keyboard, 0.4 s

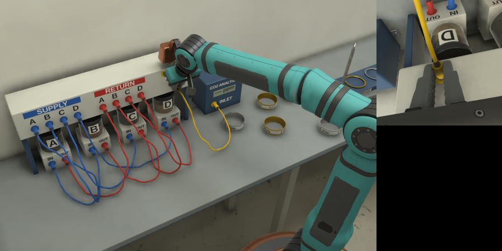R -36 847 1147, -23 87 43, -88 1 -48, 12. Camera 1056, 0 67 74, 100 -1 0

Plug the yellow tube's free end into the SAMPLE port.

> a4 w8 i1 j1 x12
